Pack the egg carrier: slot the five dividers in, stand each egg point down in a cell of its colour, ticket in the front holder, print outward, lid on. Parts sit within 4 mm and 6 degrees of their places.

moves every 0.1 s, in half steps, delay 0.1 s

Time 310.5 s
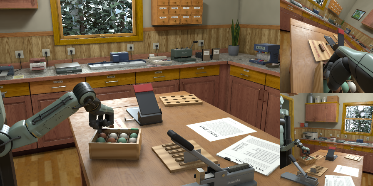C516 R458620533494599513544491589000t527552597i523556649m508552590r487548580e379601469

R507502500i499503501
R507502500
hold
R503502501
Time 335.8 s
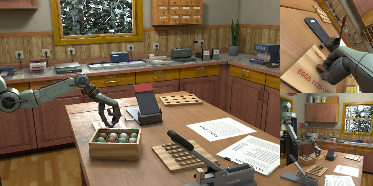C516 R463631583510597476594499535013t519537648i531569650m508569649r487549573e353587549

R499474498r500501497
R499442498500494500500
R505412497500482500500t502516495m499494497r500501497
R509400492500470500500t502518495m499493497r500501498
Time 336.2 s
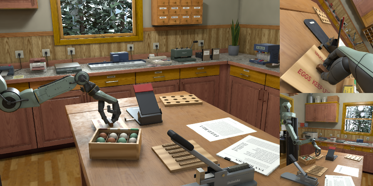C516 R463625583510597476593500536013t519537648i531569650m508570649r487551569e353587549

R520398484500466500500
R532402476501464502500
R546412464501464502500
R556426454500464500500
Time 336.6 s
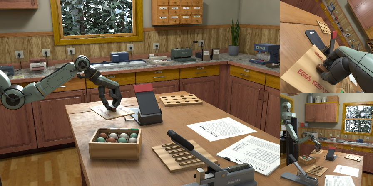C516 R467604580515597479582499558013t519537648i530569650m507570649r486551567e362582547

R561444441500466500500
R563458430500466500500
R556476418500464500500
R544488409500464500500
